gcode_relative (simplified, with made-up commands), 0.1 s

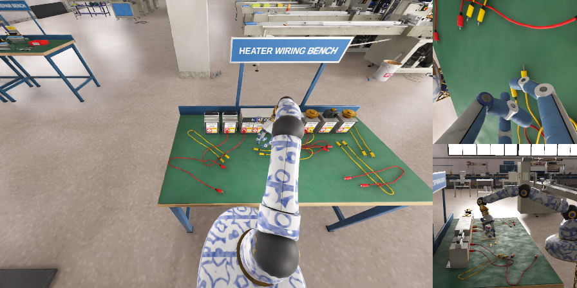R 574 -103 79, -29 38 -88, 52 -71 -48, 26, tips 0 28 102, 15 8 146, -15 9 147. Base. Head 0 49. Camera 18 151 711, 66 0 -75, 0 -100 0

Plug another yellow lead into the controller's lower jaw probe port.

G91 G1 X2.4 Y-9.2 Z-1.9 A-0.1 B-0.2 C-7.3 S25.3
